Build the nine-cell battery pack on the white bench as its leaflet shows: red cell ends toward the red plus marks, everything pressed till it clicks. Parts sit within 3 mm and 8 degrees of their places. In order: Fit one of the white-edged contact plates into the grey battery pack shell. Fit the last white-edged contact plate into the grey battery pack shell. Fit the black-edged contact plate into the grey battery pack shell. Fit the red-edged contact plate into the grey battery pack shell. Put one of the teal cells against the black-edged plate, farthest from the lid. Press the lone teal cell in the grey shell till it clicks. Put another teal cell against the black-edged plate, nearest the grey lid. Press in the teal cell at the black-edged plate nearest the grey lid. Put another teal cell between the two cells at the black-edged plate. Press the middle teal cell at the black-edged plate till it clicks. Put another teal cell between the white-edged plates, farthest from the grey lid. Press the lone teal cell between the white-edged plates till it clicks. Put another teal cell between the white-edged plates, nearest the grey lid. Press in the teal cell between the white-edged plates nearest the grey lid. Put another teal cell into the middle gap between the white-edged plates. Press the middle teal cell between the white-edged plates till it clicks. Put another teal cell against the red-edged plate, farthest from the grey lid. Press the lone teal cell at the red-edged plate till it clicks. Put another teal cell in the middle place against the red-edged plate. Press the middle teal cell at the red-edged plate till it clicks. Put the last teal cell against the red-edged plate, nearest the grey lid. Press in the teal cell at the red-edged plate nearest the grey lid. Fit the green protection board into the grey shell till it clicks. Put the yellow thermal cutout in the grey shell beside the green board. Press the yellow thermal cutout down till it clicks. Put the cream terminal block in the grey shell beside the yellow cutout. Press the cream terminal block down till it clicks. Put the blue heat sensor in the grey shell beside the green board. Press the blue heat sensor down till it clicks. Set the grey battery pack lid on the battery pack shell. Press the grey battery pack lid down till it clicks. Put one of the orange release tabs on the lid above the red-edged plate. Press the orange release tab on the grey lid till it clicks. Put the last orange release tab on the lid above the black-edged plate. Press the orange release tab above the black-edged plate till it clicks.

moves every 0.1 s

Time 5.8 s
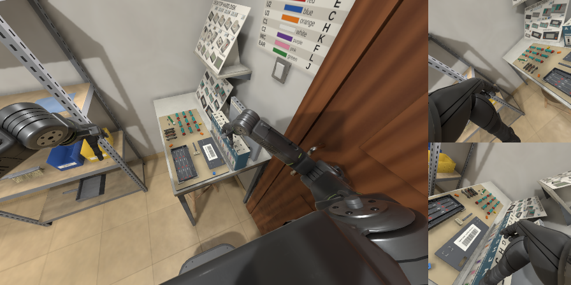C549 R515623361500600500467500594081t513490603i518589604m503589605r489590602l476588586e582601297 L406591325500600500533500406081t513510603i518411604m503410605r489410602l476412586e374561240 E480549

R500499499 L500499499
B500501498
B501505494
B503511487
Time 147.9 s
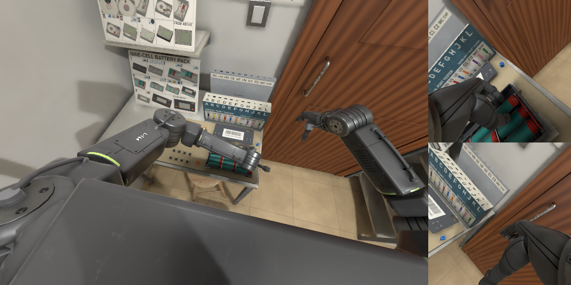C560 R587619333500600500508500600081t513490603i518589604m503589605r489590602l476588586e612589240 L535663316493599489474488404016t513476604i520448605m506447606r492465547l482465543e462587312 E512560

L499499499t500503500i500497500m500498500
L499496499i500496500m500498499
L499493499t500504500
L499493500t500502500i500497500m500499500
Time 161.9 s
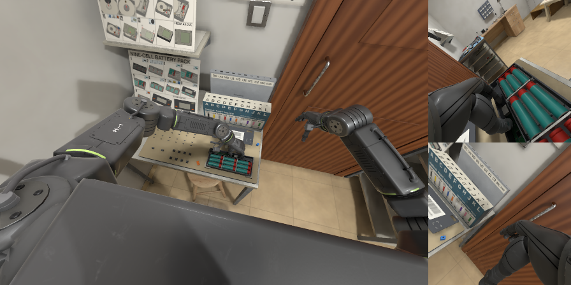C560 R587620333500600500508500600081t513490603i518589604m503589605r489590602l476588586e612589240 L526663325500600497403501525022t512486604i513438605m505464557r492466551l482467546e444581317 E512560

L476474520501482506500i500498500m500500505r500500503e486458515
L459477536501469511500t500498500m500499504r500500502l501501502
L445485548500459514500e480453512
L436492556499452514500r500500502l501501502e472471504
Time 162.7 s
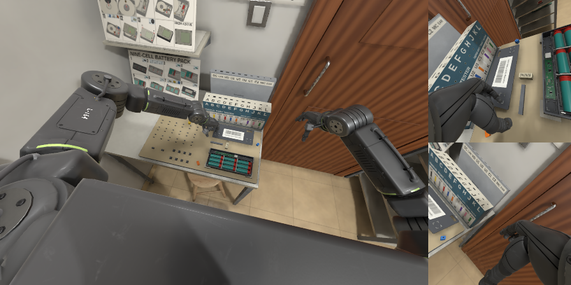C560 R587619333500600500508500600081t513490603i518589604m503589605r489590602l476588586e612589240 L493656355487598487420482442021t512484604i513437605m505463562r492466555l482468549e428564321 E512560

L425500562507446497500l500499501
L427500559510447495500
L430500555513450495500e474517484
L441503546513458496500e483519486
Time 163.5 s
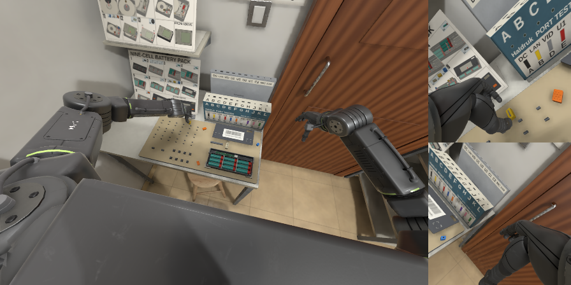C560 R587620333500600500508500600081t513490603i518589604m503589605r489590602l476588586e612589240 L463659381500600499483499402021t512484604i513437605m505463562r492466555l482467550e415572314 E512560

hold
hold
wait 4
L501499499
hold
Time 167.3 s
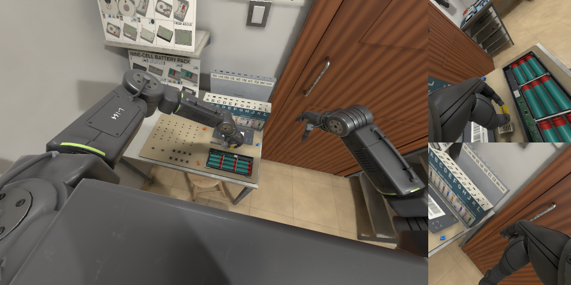C560 R587620333500600500508500600081t513490603i518589604m503589605r489590602l476588586e612589240 L524657331475597502403475502008t513476604i513448606m506462553r491465547l482465543e452566323 E512560

L537506466499525503500e535525489
L520506480500514502500
hold
L503501496500503500500
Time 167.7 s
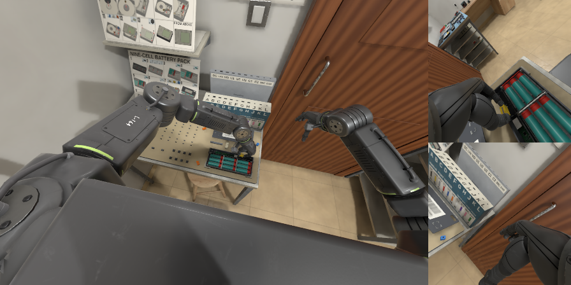C560 R587619333500600500508500600081t513490603i518589604m503589605r489590602l476588586e612589240 L533659323473596507407472523008t513476604i513448606m506462553r491465547l482465543e461572320 E512560

hold
hold
hold
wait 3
L498499499
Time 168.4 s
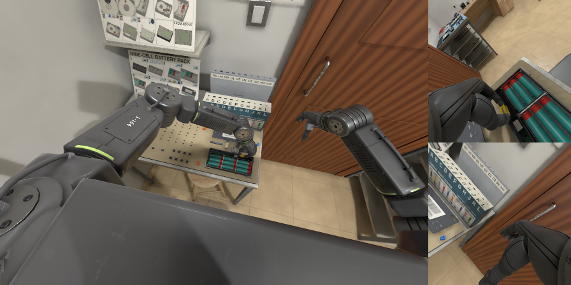C560 R587619333500600500508500600081t513490603i518589604m503589605r489590602l476588586e612589240 L534659322473596507407472524008t513476604i513448606m506462553r491465547l482465543e461572320 E512560

Lt502491498r500499500
hold
hold
L499504499502499499500
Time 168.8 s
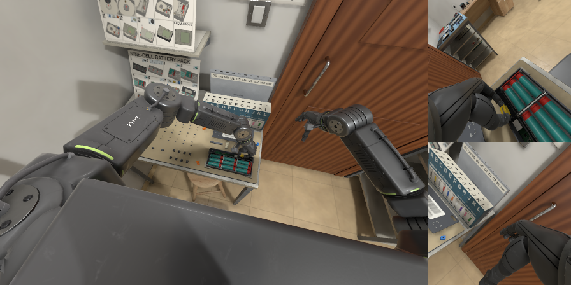C560 R587619333500600500508500600081t513490603i518589604m503589605r489590602l476588586e612589240 L534659322473596507407472524009t514477604i513449606m506462553r491464547l482465543e461572320 E512560

L499508499502498498500
L499512498502498498500
L499512498
L499511499501499499500
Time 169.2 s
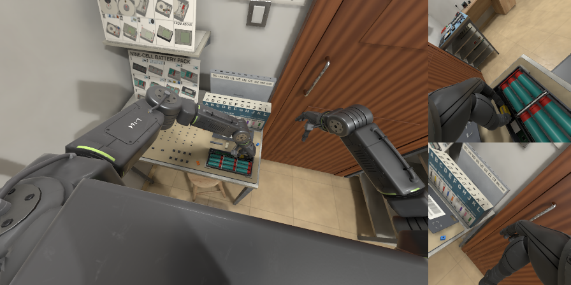C560 R587619333500600500508500600081t513490603i518589604m503589605r489590602l476588586e612589240 L534662322475596508406474522009t514477604i513449606m506462553r491464547l482465543e461574319 E512560

L499509499
L499506499
hold
L499501499
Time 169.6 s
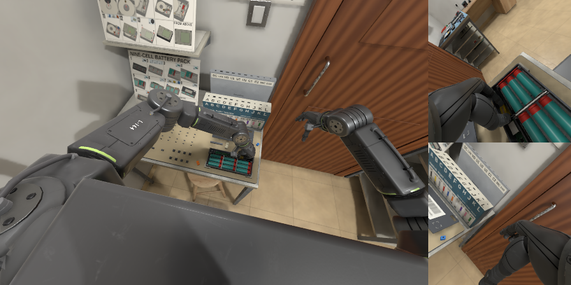C560 R587619333500600500508500600081t513490603i518589604m503589605r489590602l476588586e612589240 L534664322475596508406474522009t514477604i513449606m506462553r491464547l482465543e461575318 E512560

hold
hold
Lt500495499i500505499
Lt500499500i500499500
Lt500501500
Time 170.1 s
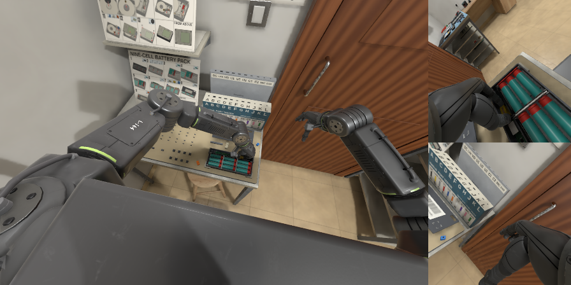C560 R587619333500600500508500600081t513490603i518589604m503589605r489590602l476588586e612589240 L534665322475596508406474522010t514477605i513448606m506462553r491464547l482465543e462575318 E512560

Lt500502500i500499500
Lt500502500i500498500
Lt500502500i500497500
Lt501503500i500495500
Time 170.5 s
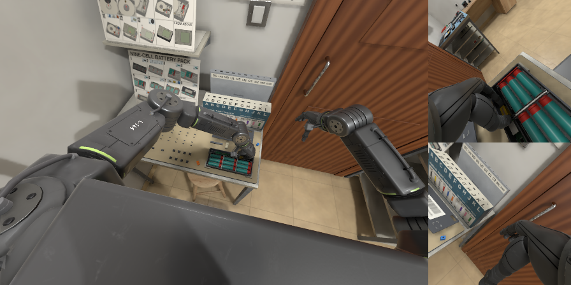C560 R587619333500600500508500600081t513490603i518589604m503589605r489590602l476588586e612589240 L534665322475596508406474522013t513480605i513446606m506462553r491464547l482465543e462575318 E512560

Lt500502500
Lt500500499i500496500m500501503r500500501l500501501
Lt499498500i499498500m500500505r500502505l500502505
Lm500500505r500501504l500501503
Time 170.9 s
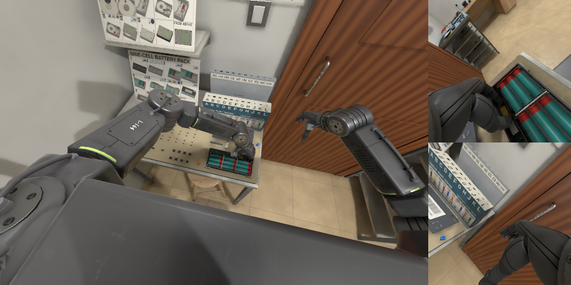C560 R587619333500600500508500600081t513490603i518589604m503589605r489590602l476588586e612589240 L534665322475596508406474522016t514481604i513442606m506463554r491464548l482465543e462575318 E512560

Lm500500505l501502503
Li500501500m500500502r500502503l501501502
Lm500500502r500502503l501501502
Lm500500502
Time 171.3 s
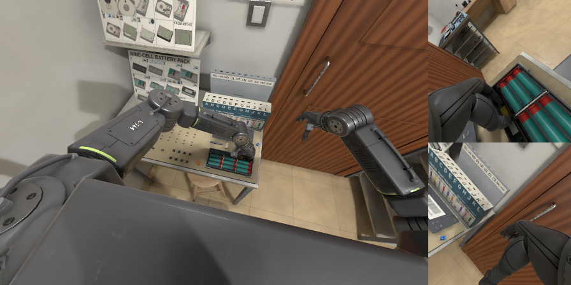C560 R587619333500600500508500600081t513490603i518589604m503589605r489590602l476588586e612589240 L534665322475596508406474522015t513480605i513442606m506463560r492467553l482468548e462575318 E512560

Lr500500501l500500501
Lr500499501l500500501
L499497499m499500501
L500493499r500499501l500500501
L497490499499500498500m500501501
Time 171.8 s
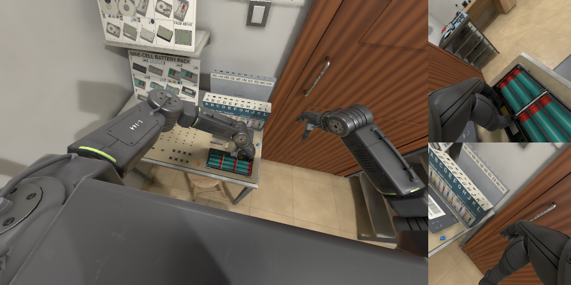C560 R587619333500600500508500600081t513490603i518589604m503589605r489590602l476588586e612589240 L534664322475596508406474522015t513480605i513442606m505463562r492466555l482468549e461575318 E512560

L491489501498500495500
L484492503497500492500
L480497504496499490500
L481503504496499491500
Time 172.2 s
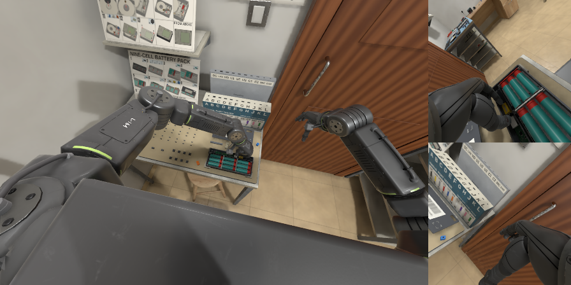C560 R587620333500600500508500600081t513490603i518589604m503589605r489590602l476588586e612589240 L531661323481598506404481522014t513480605i513442606m505464562r492466555l482468550e455575320 E512560

L487508502
L493508501
hold
hold
